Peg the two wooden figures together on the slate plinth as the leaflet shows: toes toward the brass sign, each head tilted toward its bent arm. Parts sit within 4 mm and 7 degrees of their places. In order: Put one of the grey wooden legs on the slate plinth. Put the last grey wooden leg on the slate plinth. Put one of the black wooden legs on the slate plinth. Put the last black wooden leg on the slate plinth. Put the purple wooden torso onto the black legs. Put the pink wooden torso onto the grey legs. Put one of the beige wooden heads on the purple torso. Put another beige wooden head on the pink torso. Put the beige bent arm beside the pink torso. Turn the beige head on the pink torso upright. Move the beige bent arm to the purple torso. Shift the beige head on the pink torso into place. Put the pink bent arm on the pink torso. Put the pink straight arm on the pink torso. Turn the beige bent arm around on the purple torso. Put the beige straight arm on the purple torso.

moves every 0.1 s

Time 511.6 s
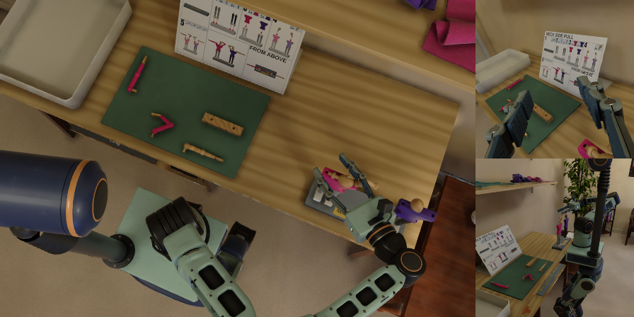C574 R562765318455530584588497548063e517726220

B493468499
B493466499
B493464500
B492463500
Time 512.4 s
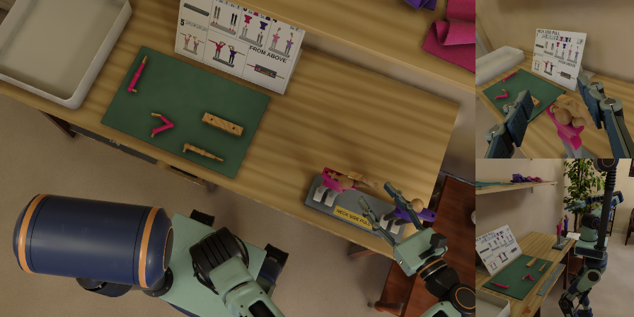C574 R588765300455530584588498548063e543726202

B493468499
B494470500
B495473500
B495476500
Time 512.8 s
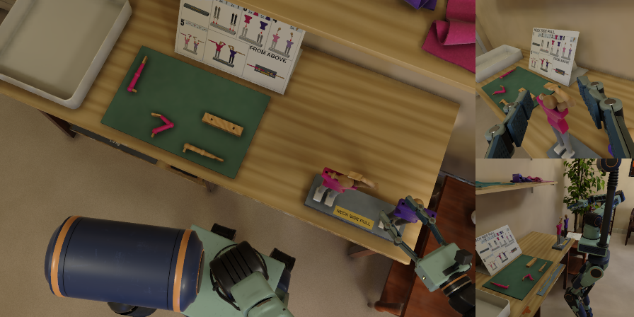C574 R599765292455530584588498548062e554726195

B496480500
B497484500
B498488500
B498493500
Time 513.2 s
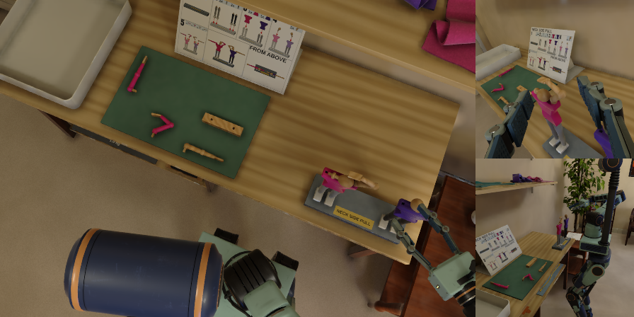C574 R606765287455530584588498548063e561726190

hold
hold
hold
hold
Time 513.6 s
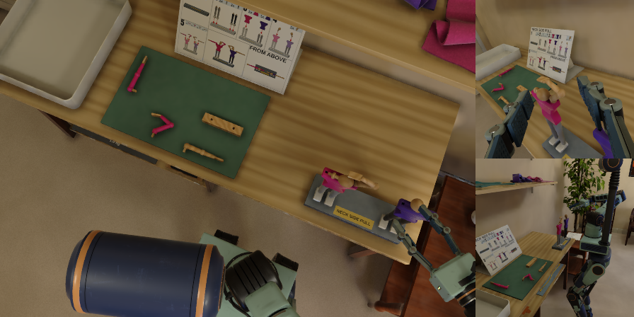C574 R606765287455530584588497548063e561726190

hold
R497502503497494498485
R494504506494487496471
R492506512492481494500
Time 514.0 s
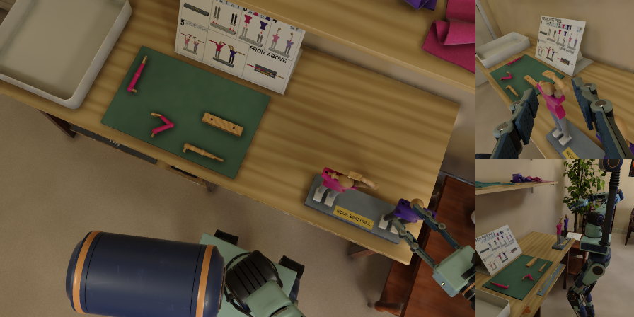C574 R604766289446537576581497559042e565725194

R490508517490478492481
R490509525489476490500e532494543
R491510532489475489500
R492512540490477488500
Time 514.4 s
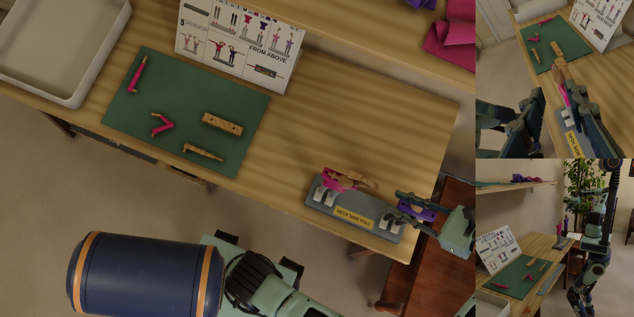C574 R601770300431556545554499584030e579723213

R491514543492480488500
R488515533495487492500
R487515518498494496500e505500513
R491509506e501501500
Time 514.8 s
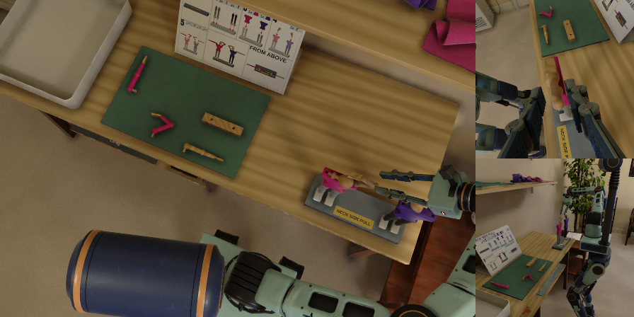C574 R596776312430565529538500592030e586721229

Re499500498
hold
hold
R503491496501499499500
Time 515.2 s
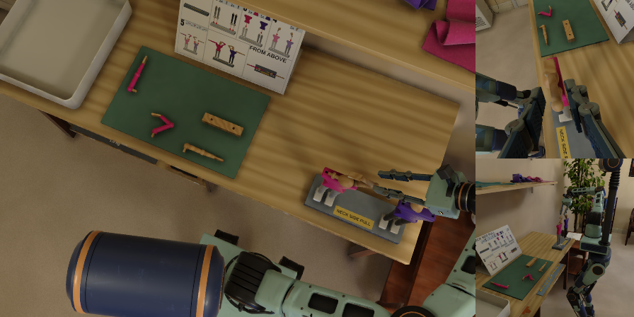C574 R596776312430565529538500592030e585721229

R507484490502496497500
R512493476506490493500
R516508463510484490500e499510482
R519517455512481488500e499515476
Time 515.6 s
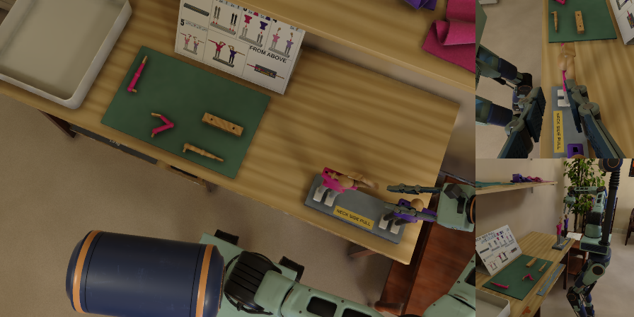C574 R602775300434571525521485597030e584722225

R519520454512480486500e498514476
R517519458512478486500
R515517463511477486500
R512513472510477486500
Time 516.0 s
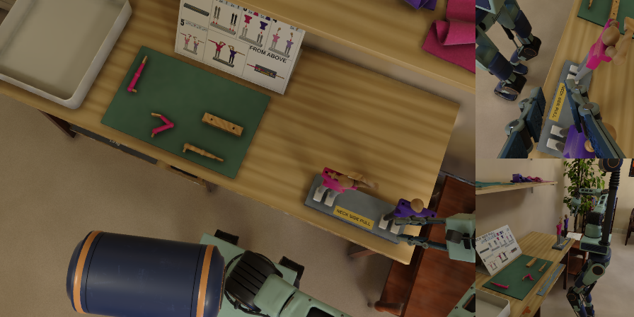C574 R609783282442580518484467593030e583727215

R507507480508477486503
R504502487507475485500
R502498494506475486506e491485500
R500496501504477487500
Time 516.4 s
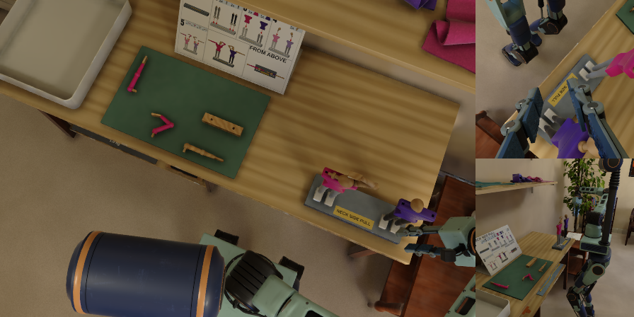C574 R611783278455589507445466576036e579724212

R498494505503478487503
R497493506503481489500
R497493506502486492500
R498496504501493496500
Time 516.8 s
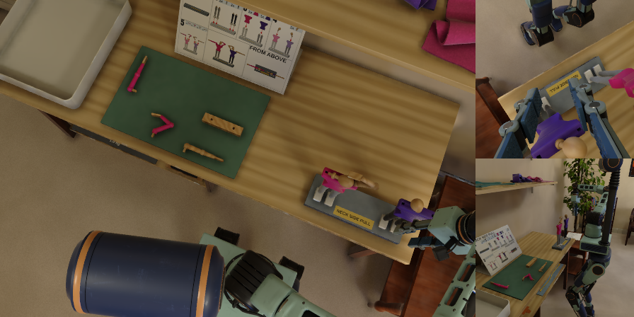C574 R610780280468595501423474558040e577720212

R500499502500498499500
hold
R500500500500500500500
hold
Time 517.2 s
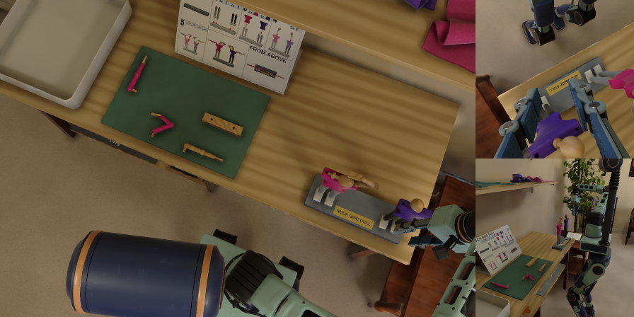C574 R610780280468595500422474557040e577719213

B499503500
B498507500
B497513500
B496517500
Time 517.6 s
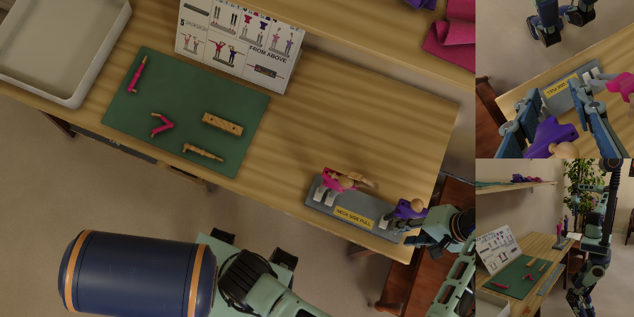C574 R606780281468595500422474557040e573719213

B495522500
B494526501
B493529501
B493532500
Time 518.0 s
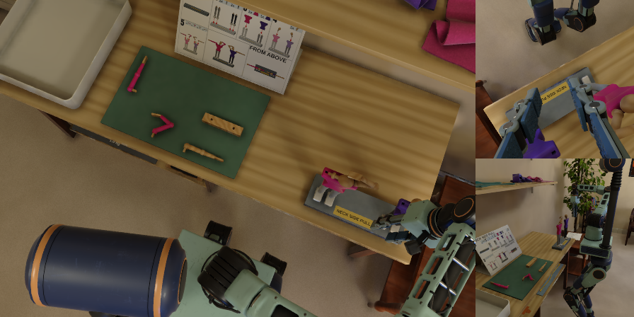C574 R594780283468595500422474557040e562719215

B492534500
B491535500
B491536500
B491537501
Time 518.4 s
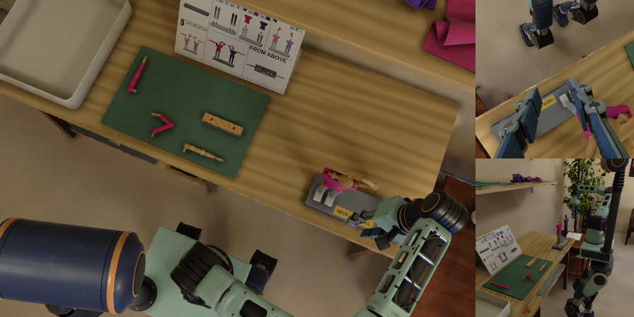C574 R578780286468595500422474557040e547719218

B492535501
B492534500
B493532500
B493529500
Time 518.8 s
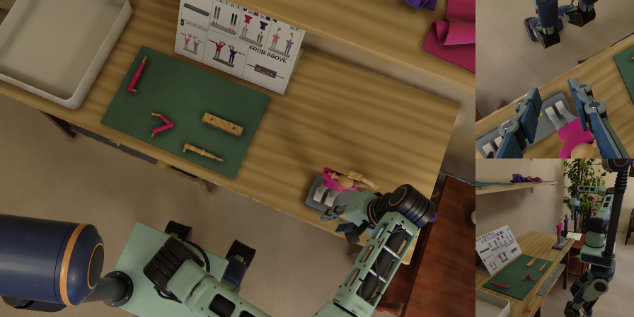C574 R563780288468595500422474557040e531719220

B494526500
B495522500
B496518501
B496513501
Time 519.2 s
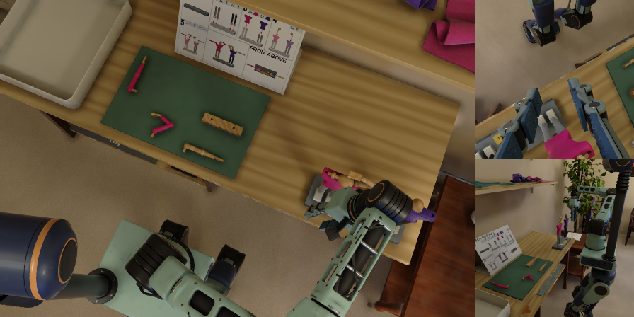C574 R553780290468595500422474557040e521719222

B498508500
hold
hold
hold
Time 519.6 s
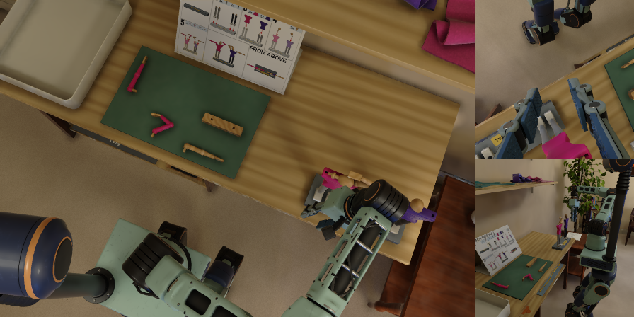C574 R552780290468595500422474557040e519719222

hold
hold
R499497504500494497504
R498494508501488494508
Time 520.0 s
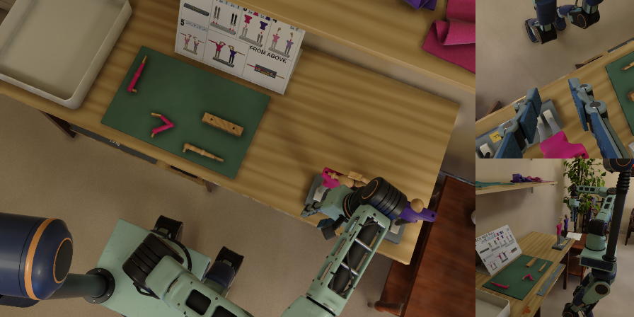C574 R552779291471596499418476552044e519719223

R497491512501482491500
R498490514501478489503
R499490517500475489500e501494509
R501491518499473489504e504497512
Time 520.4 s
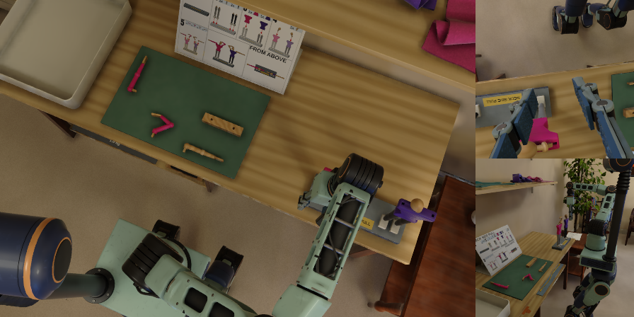C574 R551775298488599492403490520053e518715226

R503492518498473490500e503494514
R504493518497473491503e497485518
R506495518496473492500e497485519
R507496518495473493500e502493518
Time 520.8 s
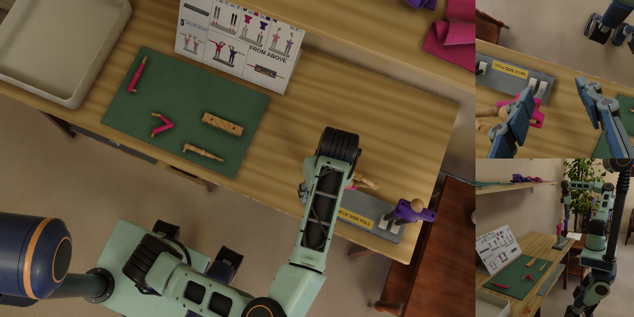C574 R554772306506599485402502479058e519711234

R509497518495472493500e506498518
R510498518494473493500e507500518
R510498518493473494500e501494519
R511499517492473494503e496488519
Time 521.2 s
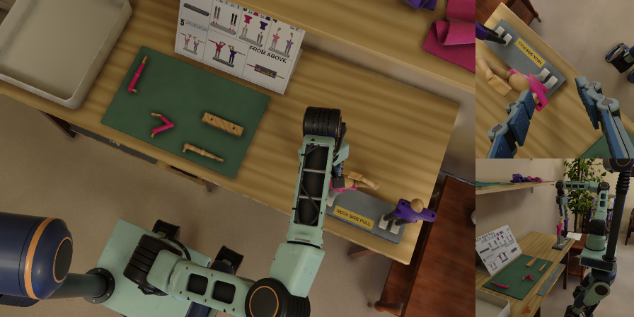C574 R558771314522596480420506440058e521709242

R512499517492473494500
R512500518492473494500
R513502518493474494500
R512503516494477495500
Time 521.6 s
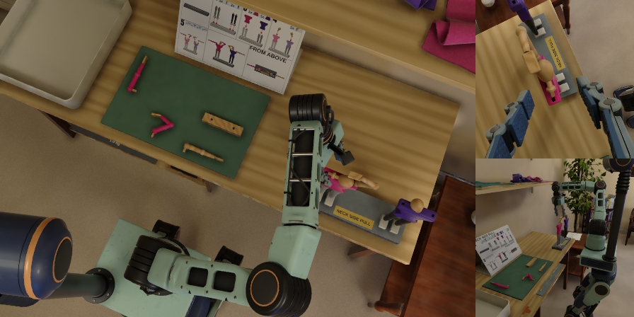C574 R564771322537591480450502413061e521708249

R512509508496485497500
R511515502498492498500e507509498
R506511500
R501503500500499500500
